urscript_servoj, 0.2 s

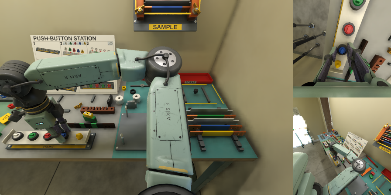R joints -14 109 -81 113 -69 90 1, 350 417 57, -1 0 -100, 80 61 -1, 30. Torso joints 569. Base. Camera 232 31 484, 67 27 -69, 38 -93 0
servoj([-0.2380, 1.8999, -1.4213, 1.9693, -1.2024, 1.5738, 0.0108])
rq_move(192)
set_torso([0.569])
set_base([0.000, 0.000, 0.0000])

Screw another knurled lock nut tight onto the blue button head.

servoj([-0.2356, 1.9125, -1.4294, 1.9705, -1.1960, 1.5658, 0.5328])
rq_move(212)
set_base([0.000, 0.000, -0.0001])
